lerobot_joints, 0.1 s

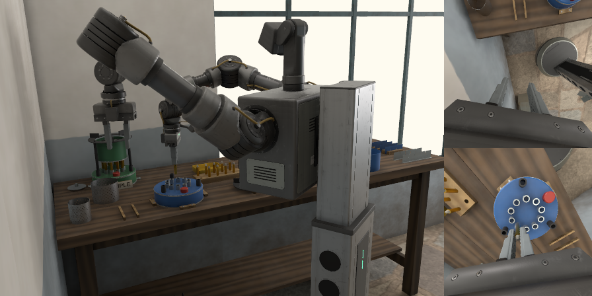R joints 111 -3 -118 73 -69 29 131, 579 -33 151, -1 -1 -100, -57 82 0, 10. L joints 149 43 -129 116 -79 38 99, 431 350 319, 0 0 -100, -80 -61 0, 41. Torso joints 681. Base. Camera -462 1057 582, 58 -78 -25, -81 -59 -3
{"right_j1.pos": 111.2, "right_j2.pos": -2.6, "right_j3.pos": -117.9, "right_j4.pos": 73.2, "right_j5.pos": -68.5, "right_j6.pos": 28.6, "right_j7.pos": 131.4, "right_grip.pos": 9, "left_j1.pos": 149.3, "left_j2.pos": 43.4, "left_j3.pos": -129.4, "left_j4.pos": 116.5, "left_j5.pos": -78.5, "left_j6.pos": 38.0, "left_j7.pos": 99.4, "left_grip.pos": 37, "t1.pos": 681.0, "forward.pos": 0.0, "left.pos": 0.0, "turn_left.pos": 0.0}

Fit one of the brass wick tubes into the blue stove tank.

{"right_j1.pos": 110.9, "right_j2.pos": -9.2, "right_j3.pos": -118.8, "right_j4.pos": 67.7, "right_j5.pos": -67.4, "right_j6.pos": 30.9, "right_j7.pos": 125.8, "right_grip.pos": 0, "left_j1.pos": 149.3, "left_j2.pos": 43.4, "left_j3.pos": -129.4, "left_j4.pos": 116.5, "left_j5.pos": -78.5, "left_j6.pos": 38.1, "left_j7.pos": 99.5, "left_grip.pos": 37, "t1.pos": 681.1, "forward.pos": -0.1, "left.pos": 0.0, "turn_left.pos": 0.0}
